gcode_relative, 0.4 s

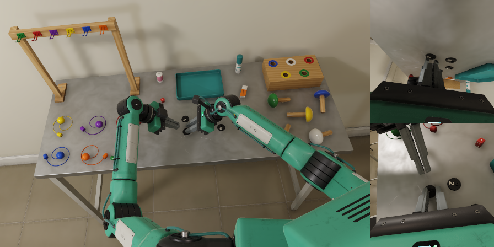R 633 299 19, 0 69 -72, 100 1 0, 16. L 625 348 49, 12 -68 -72, 99 17 0, 2. Camera 2 202 1039, 54 9 -84, 6 -100 -7

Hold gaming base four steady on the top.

T1 G91 G1 X0.1 Y-0.1 Z0.0 A0.0 B0.0 C0.0 S16.1
T2 G91 G1 X4.4 Y-19.3 Z-5.1 A0.0 B0.0 C0.0 S0.0
